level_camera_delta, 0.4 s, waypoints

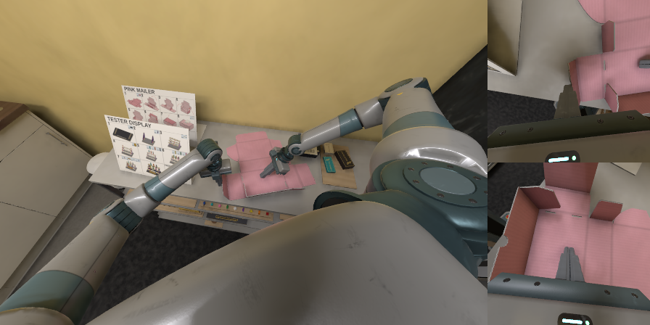R 102 766 408, -46 88 -8, -18 -1 98, 0. L -115 718 341, 2 100 0, 98 -2 18, 0. Base. Head -26 57. Camera 1655, 0 84 54, 100 0 0

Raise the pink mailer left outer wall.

R501511498499500499505 L541510508505500473501 B500500500
